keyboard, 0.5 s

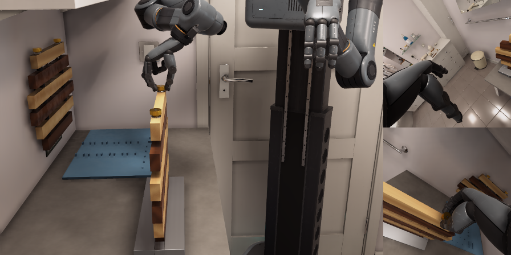R -91 274 1142, 0 100 -1, -100 0 9, 17, tips 16 29 124, 25 61 125, 6 65 124, -13 40 58. L 263 163 917, 0 100 0, 23 0 97, 96, tips 17 13 122, 29 -106 123, 6 -107 125, -18 -107 121. Camera 627, -1 33 94, 100 2 0

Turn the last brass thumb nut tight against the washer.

R> q3 x1 thumb -3 -14 4 index 1 6 2 middle 0 8 2
